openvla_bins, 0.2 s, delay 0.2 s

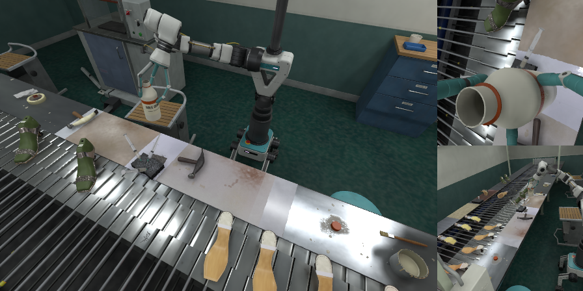R -308 -215 920, -41 86 32, 55 -4 83, 68, tips 0 -37 198, 35 24 199, -34 23 199. Base. Camera 1631, 2 -68 -73

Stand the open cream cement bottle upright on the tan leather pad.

128 128 128 128 128 128 77 128 128 128 128 128 128 128 128 128 126 93 128
